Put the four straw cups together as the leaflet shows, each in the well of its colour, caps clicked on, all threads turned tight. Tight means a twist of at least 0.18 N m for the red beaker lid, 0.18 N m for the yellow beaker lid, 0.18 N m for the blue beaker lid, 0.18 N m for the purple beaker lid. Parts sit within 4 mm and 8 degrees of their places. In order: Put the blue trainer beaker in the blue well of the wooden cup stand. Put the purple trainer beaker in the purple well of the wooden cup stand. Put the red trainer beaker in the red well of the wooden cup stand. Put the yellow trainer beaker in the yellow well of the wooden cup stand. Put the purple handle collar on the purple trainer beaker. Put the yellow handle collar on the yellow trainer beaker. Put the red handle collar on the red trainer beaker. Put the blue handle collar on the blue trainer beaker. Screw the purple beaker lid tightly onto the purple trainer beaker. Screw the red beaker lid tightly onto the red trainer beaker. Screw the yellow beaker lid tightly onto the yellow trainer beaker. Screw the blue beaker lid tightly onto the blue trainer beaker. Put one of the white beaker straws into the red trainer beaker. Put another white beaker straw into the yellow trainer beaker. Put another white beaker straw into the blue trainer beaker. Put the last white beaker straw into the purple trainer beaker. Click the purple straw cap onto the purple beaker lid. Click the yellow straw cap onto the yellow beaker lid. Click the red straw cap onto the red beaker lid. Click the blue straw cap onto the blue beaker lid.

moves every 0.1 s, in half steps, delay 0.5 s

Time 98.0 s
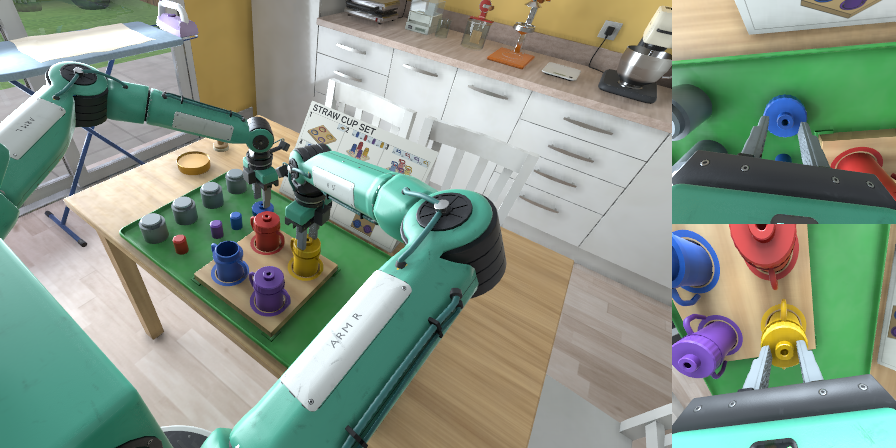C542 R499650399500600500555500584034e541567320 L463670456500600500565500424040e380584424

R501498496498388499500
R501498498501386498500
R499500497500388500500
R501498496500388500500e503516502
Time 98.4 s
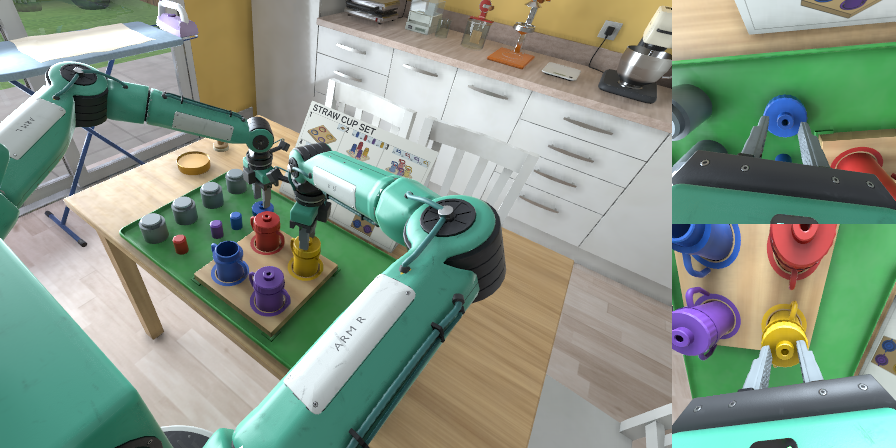C542 R499650399500600500509500600034e543570320 L463670456500600500565500424040e380584424

R499498497500386500500
R499498497500386500500
R499500497500388500500
R501498496500388500500
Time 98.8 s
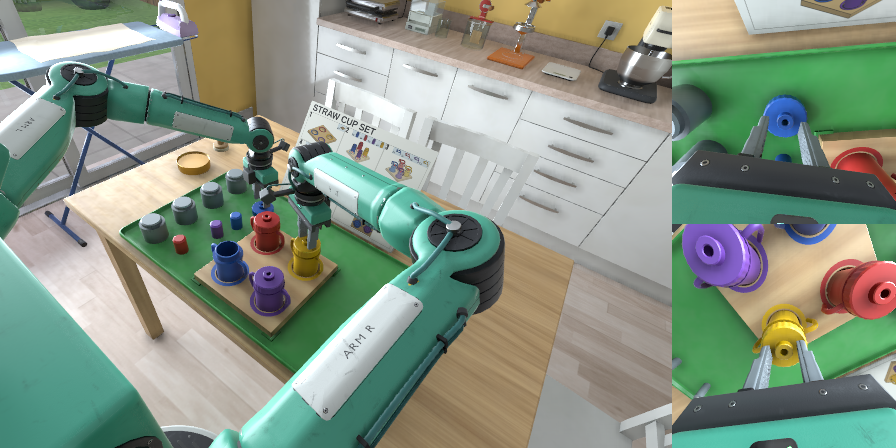C542 R499650399500600500430500572034e545575320 L463670456500600500565500424040e380584424

R501500496500386500500
R499498497500388500500
R499498497500388500500
R501498498500388500500e501512503
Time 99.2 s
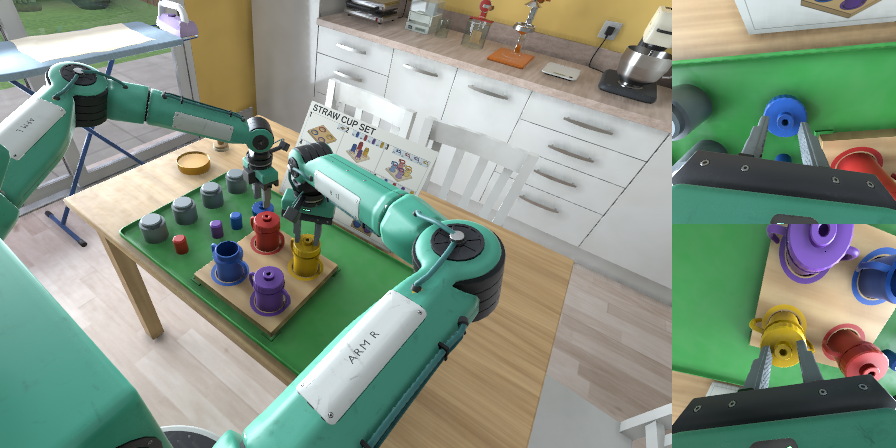C542 R499650399500600500400500493034e546579320 L463670456500600500565500424040e380584424

R502498497500388500500
R501498496500386500500
R499500497500388500500
R501500498500388500500
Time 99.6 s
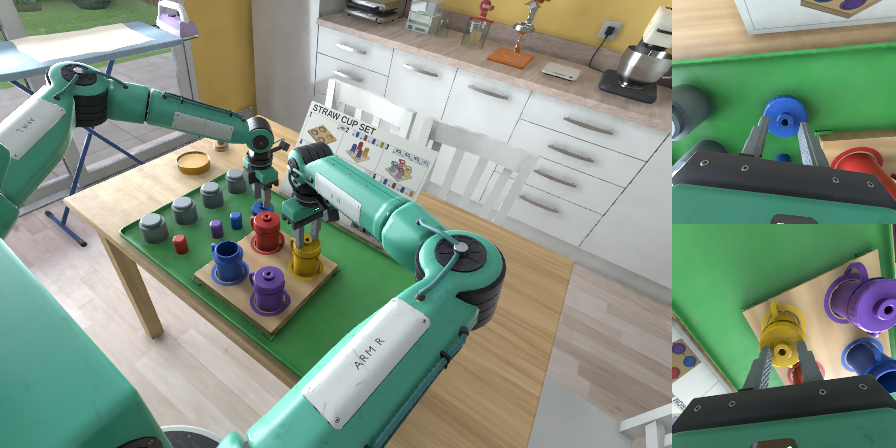C542 R499650399500600500441500419034e547583320 L463670456500600500565500424040e380584424

R501498498500394500500
R499498497498402499500
R499498497498420499500
R499498497500440500500e498504503
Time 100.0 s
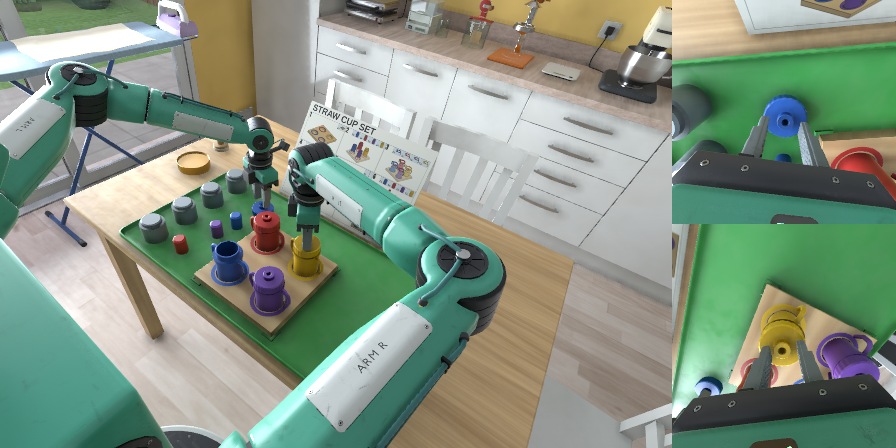C542 R499650399500600500524500403034e548586320 L463670456500600500565500424040e380584424

R501502498500466500500
R501506498500490500466
R499504497
hold
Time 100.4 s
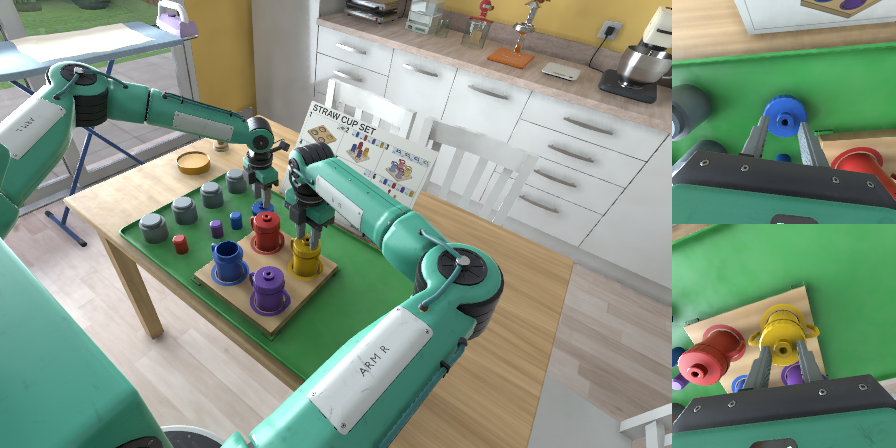C542 R499650399500600500583500444034e548588320 L463670456500600500565500424040e380584424

hold
hold
hold
R499500497500508500500
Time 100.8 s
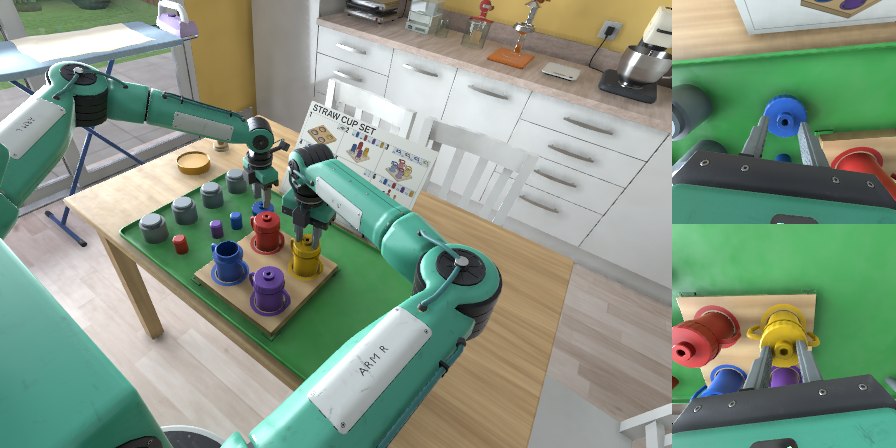C542 R499650399500600500590500456022e548588320 L463670456500600500565500424040e380584424

R499502497500548500500
R501504496500590500500
R501506496500608500500e496492502
R499508497500612500500
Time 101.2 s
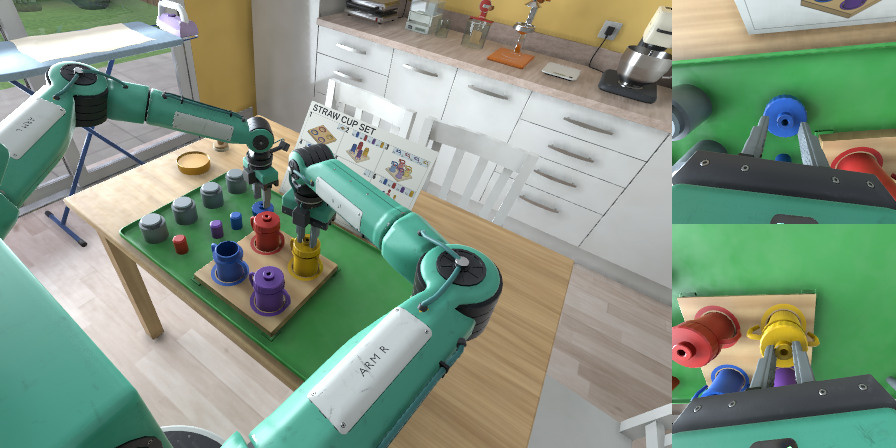C542 R499651399500600500590500456022e548588320 L463670456500600500565500424040e380584424

R499510497500616500500
R501512496500614500500
R501514496500614500500
R501516496500614500500
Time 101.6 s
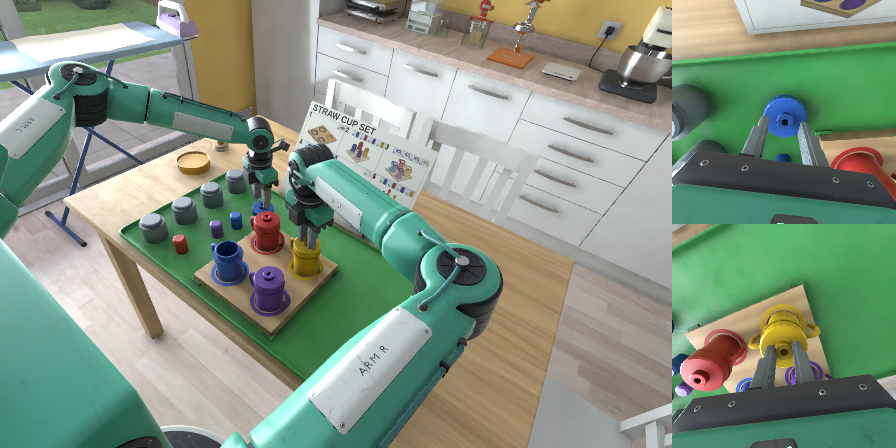C542 R499651399500600500553500415022e548587320 L463670456500600500565500424040e380584424

R501518496500614500500
R499520494500614500500e495494504
R499522494500614500500
R499522494500614500500
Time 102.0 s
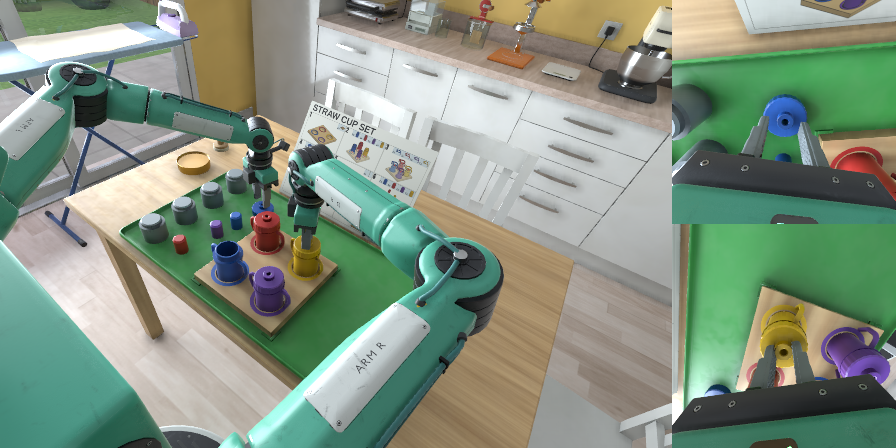C542 R499651399500600500460500409022e547585320 L463669456500600500565500424040e380584424

R499522494500612500500
R499522494499612502500
R499522494499612502500
R496522495500614500500e491492506
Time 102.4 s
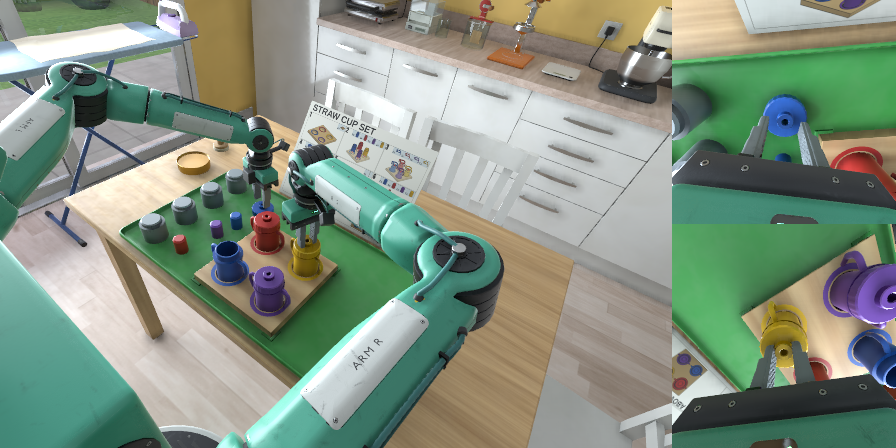C542 R499651399500600500404500472022e547582320 L463669456500600500565500424040e381584424

R496522495500614500500e491490506
R498522496500614500500e491492506
R498522496499612502500
R498522496502606501500
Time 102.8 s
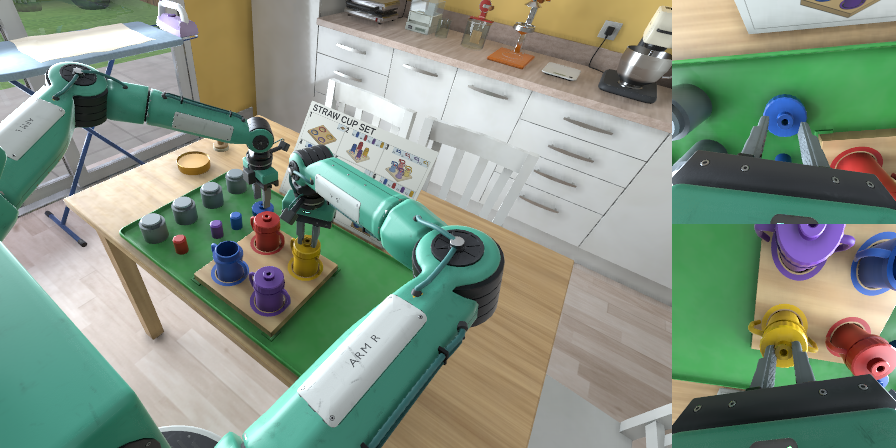C542 R499651399500600500416500554022e546579320 L463669456500600500565500424040e381584424

R498520496502598501500
R498520499500582500500
R498520499500550500500
R501520498500518500500
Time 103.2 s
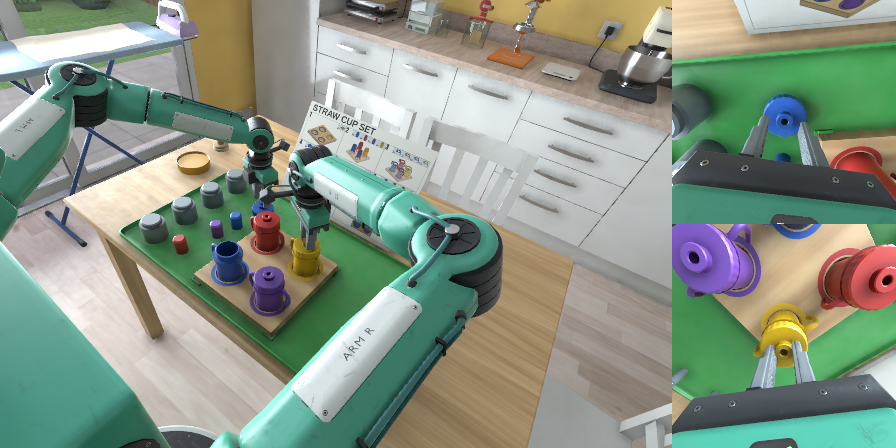C542 R499651399500600500475500597022e544575321 L463669456500600500565500424040e381584424

hold
hold
R499510497
R499500497500498500500 L500502500
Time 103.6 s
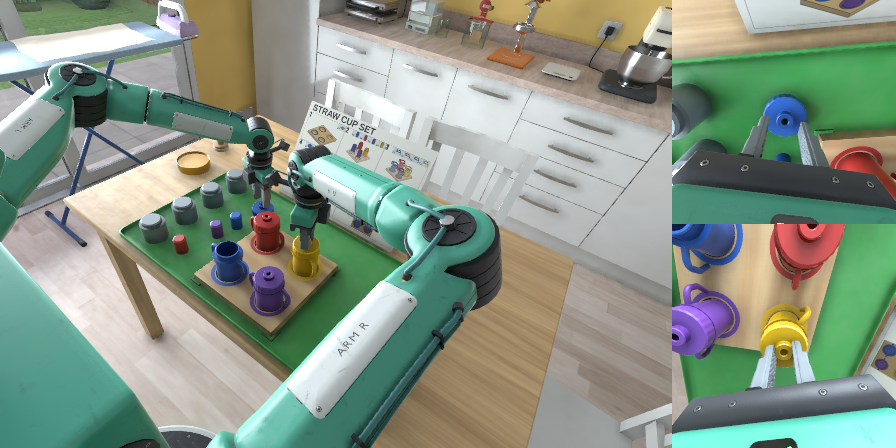C542 R499652399500600500530500595022e543572321 L463669456500600500565500424040e381584424

R499498497500468500500 L501510498
R499498497500434500500 L503518495
R498498496500418500500 L503516495
R501498496500422500500 L501510496
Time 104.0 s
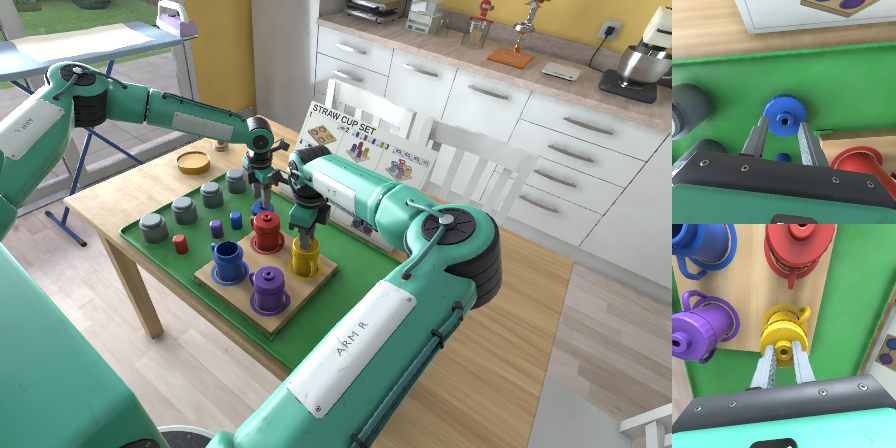C542 R499652399500600500532500595022e543572321 L463670456500600500565500424040e381584424

R501498496500452500500 L499504497
R499498497500484500518 L499500497500500500460
hold
hold
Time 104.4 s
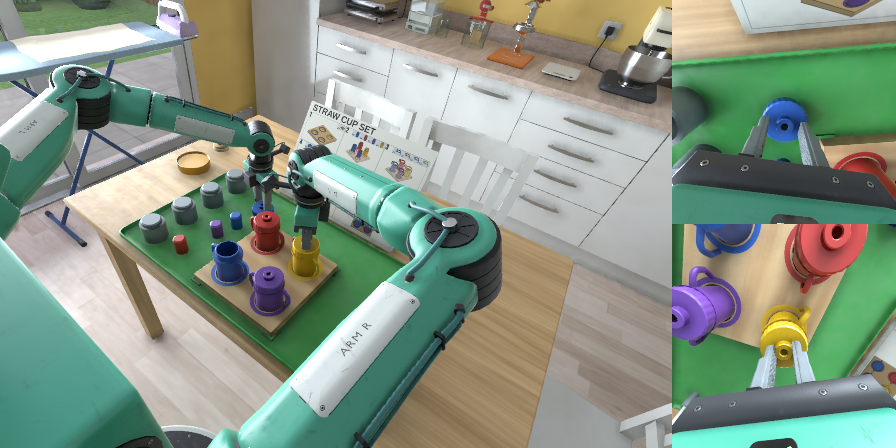C542 R499651399500600500483500599022e544574321 L464673456500600500565500424040e381586425

hold
hold
hold
R499496497500496500500 L499494497500498500500
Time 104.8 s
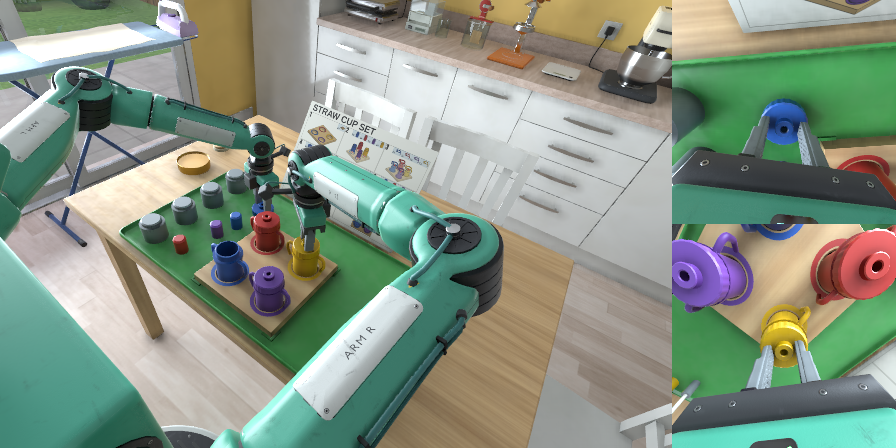C542 R499651399500600500470500595040e545575320 L463674456500600500565500424023e381586425

R499476497500474500500 L499474497500488500500
R507454497500448500500 L501450496500474500500
R536446490500420500500 L499424490500462500500e497460493
R566452484500400500484 L497410479500454500500e492446490
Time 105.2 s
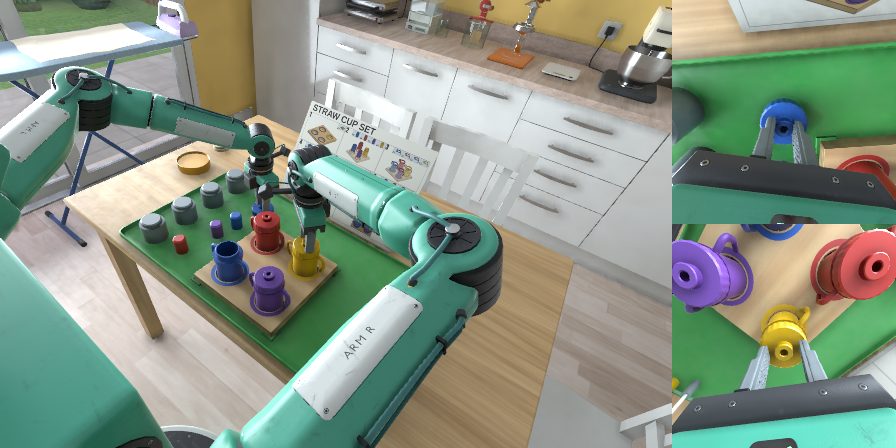C542 R499651399500600500469500595040e545576320 L463674456500600500565500424023e381586425

R587464481500392500500 L495412458499450502500
R594476481500388500500 L490424436499448502500
R597486481500388500500e536516461 L486440421499448502500
R595490480500390500500 L484452412499448502500
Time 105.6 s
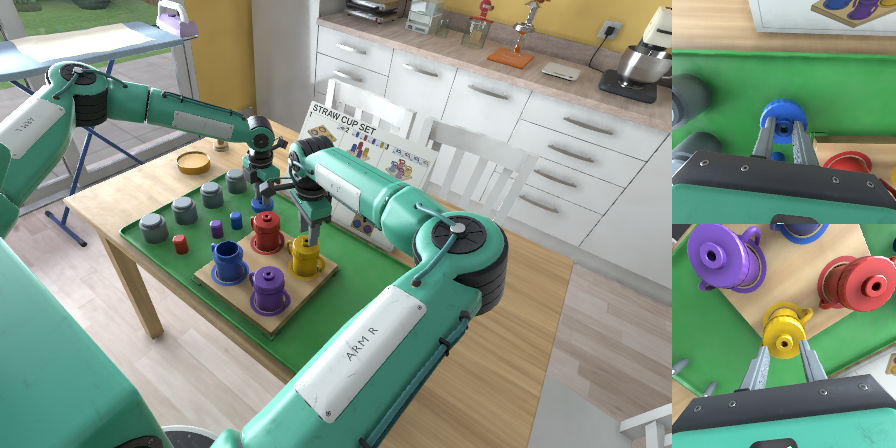C542 R504642398500600500429500571039e546574318 L463661455501600500580500440023e380581424

R595492480500388500500 L483464407500448500500
R595494480498388499500 L485472403500448500500e483464486
R597496481498388499500 L485478401497448501500e491464484
R594500481500392500500 L485486401497450501500e494468487
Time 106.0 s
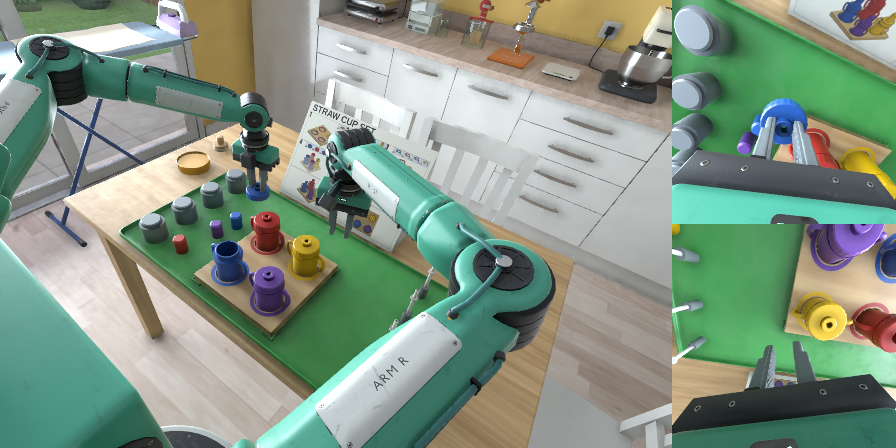C542 R525637394500600500400500493024e555576308 L461646440500600500597500477023e373569421

R594506481500392500500 L483494400499450502500
R592508482501394498500 L485498403499450502500
R586514483501398498500 L486508409498452499500
R576520483500404500500 L485518418498456499500e517480489
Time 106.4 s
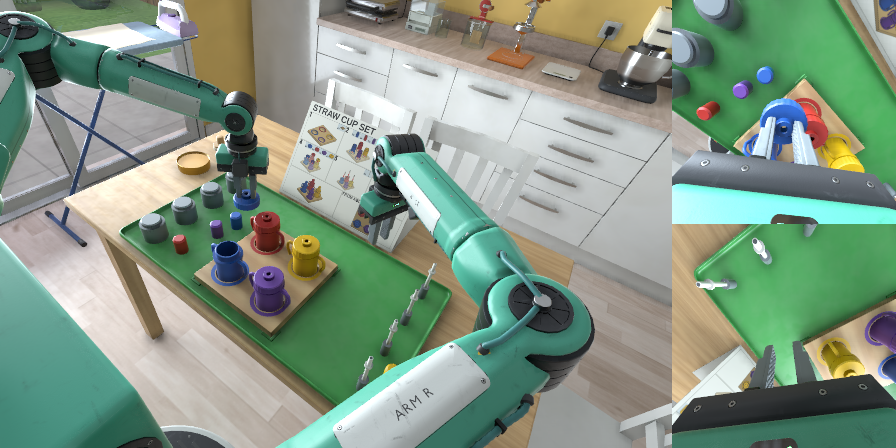C542 R543637391500600500432500427024e562580300 L458641422500600501599500512023e368561417

R555526489498424499500 L488526442499464502500e521486494
R533528493499444497500 L494528462499474502500
R514516497501468498500 L495520482498486499500
R502504497500488500500
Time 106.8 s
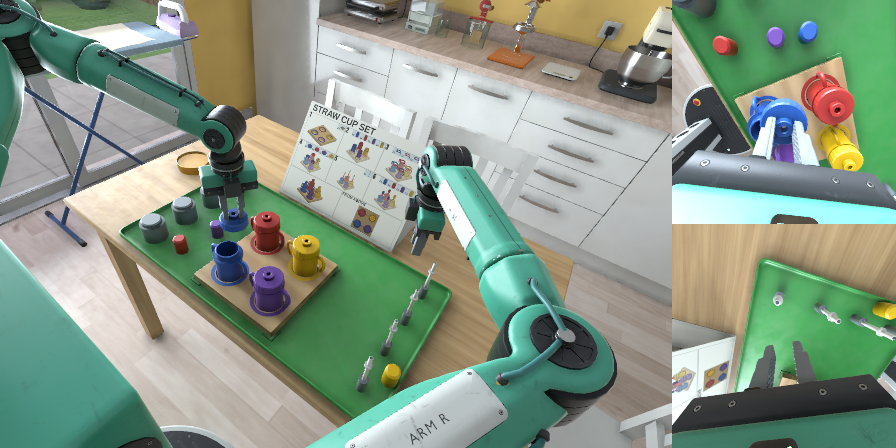C542 R564639388500600500506500400024e566585294 L455641401500600500588500548023e368555415

hold
L499498497
hold
hold
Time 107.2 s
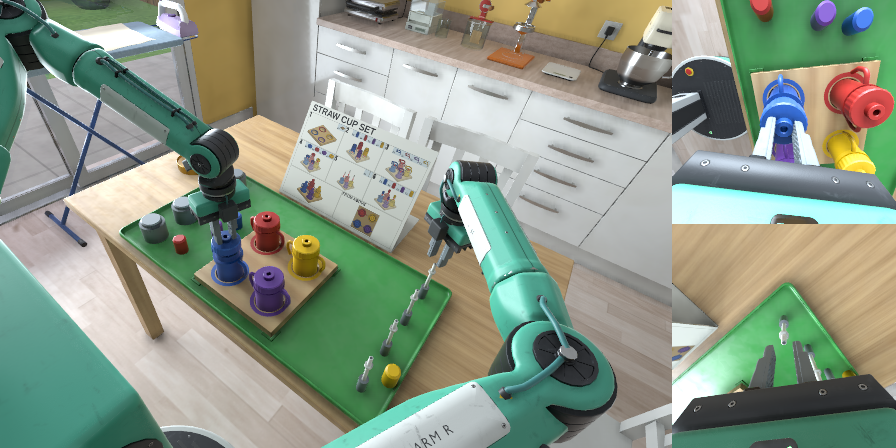C542 R573644386500600500548500412024e567589293 L454646392500600500576500565023e372553414

L496504507484500487500
R498498499 L494508513471500476500
L493506510479498481500
L497500501
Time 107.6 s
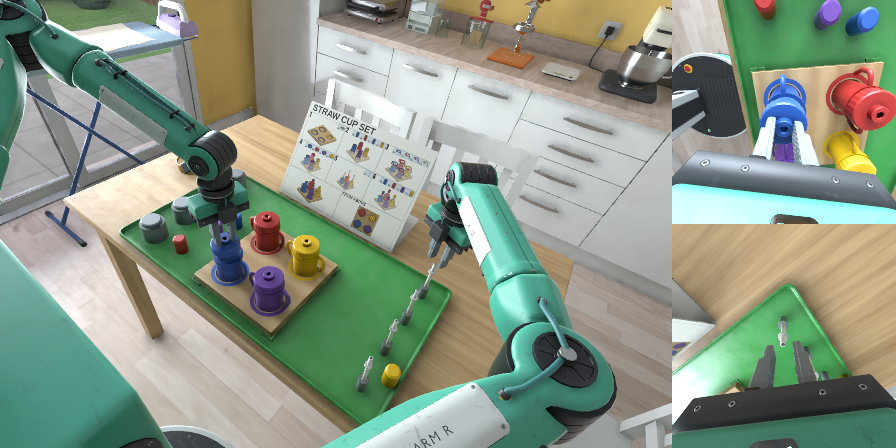C542 R573644386500600500549500413024e567589293 L454646392500600500576500565023e372553414

L508496488
L510500485505500503500
L506512492517500514500
L498522499526504522500e582460490
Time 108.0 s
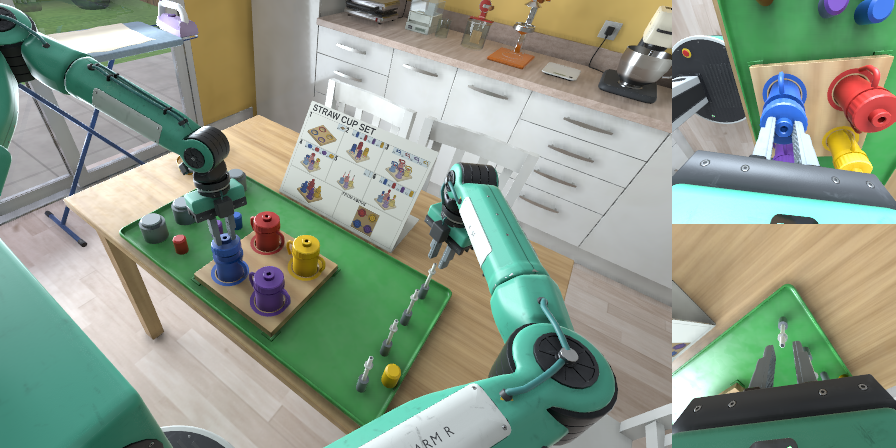C542 R572644387500600500549500413024e567589293 L453648394512598486576500565023e361562417

L498516499519522515500e558476493
L498506499507546504500e521502502
L497508501502574501500
L499508502500592500500
